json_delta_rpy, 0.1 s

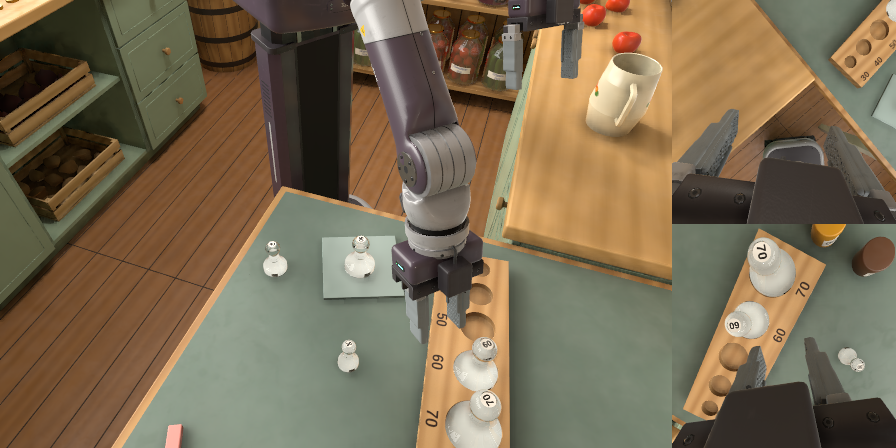R 638 -290 121, 28 -4 -96, -17 -98 0, 44. L 438 88 247, 41 -11 -91, -26 -97 0, 94. Camera 844 -586 657, -57 39 -73, 56 83 0

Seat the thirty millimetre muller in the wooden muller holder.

{"right": {"position": {"x": -13.4, "y": -16.7, "z": -7.6}, "rotation": {"roll": 0.8, "pitch": 2.3, "yaw": -1.7}}, "left": {"position": {"x": 0.1, "y": -0.5, "z": 0.0}}}
